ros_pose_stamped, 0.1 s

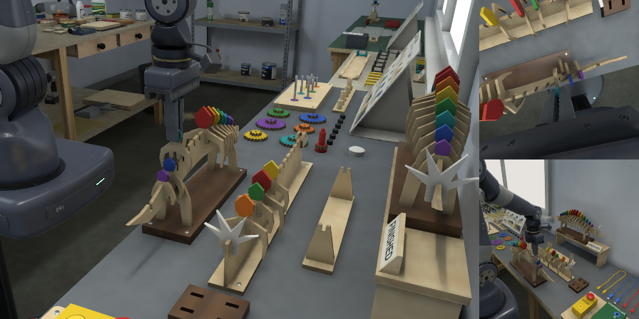R 361 68 195, 0 0 -100, 0 -100 0, 5. Base. Camera 721 -600 491, -30 86 -42, 94 35 4
pose: {position: {x: 0.3614, y: 0.0679, z: 0.1948}, orientation: {x: 1.000, y: 0.002, z: 0.000, w: 0.000}}
gripper: {position: 0.0047}
base: {forward: 0.0000, left: 0.0000, turn_left: 0.000}

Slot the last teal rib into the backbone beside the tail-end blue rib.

pose: {position: {x: 0.3616, y: 0.0682, z: 0.1932}, orientation: {x: 1.000, y: 0.002, z: 0.000, w: 0.000}}
gripper: {position: 0.0000}
base: {forward: 0.0001, left: 0.0001, turn_left: 0.000}
